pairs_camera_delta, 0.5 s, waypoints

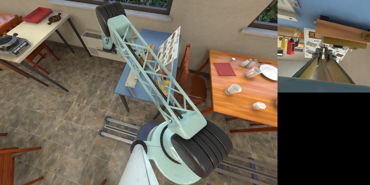R 35 -388 922, 98 15 10, 10 -90 43, 8. Base. Camera 793, 0 -43 -90

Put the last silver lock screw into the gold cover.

position x=-2 y=+2 z=+6 rotation rx=+0.0 ry=+0.8 rz=-0.3 grip=-8 | base forward=+0 left=+0 turn_left=+0.0
